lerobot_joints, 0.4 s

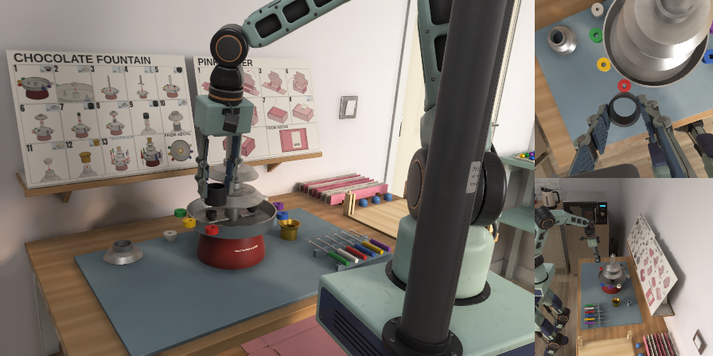R joints 29 24 73 116 -38 53 59, 420 217 1078, 19 1 -98, 8 -100 0, 43. Torso joints 403. Base. Camera -390 497 1358, 86 -42 -29, -42 -90 5
{"j1.pos": 28.7, "j2.pos": 23.8, "j3.pos": 73.3, "j4.pos": 116.0, "j5.pos": -37.9, "j6.pos": 53.4, "j7.pos": 59.3, "grip.pos": 31, "t1.pos": 403.1, "forward.pos": 0.0, "left.pos": 0.0, "turn_left.pos": 0.0}

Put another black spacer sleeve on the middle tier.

{"j1.pos": 34.6, "j2.pos": 25.0, "j3.pos": 78.2, "j4.pos": 99.2, "j5.pos": -33.0, "j6.pos": 68.4, "j7.pos": 44.2, "grip.pos": 25, "t1.pos": 403.2, "forward.pos": 0.0, "left.pos": 0.0, "turn_left.pos": 0.0}
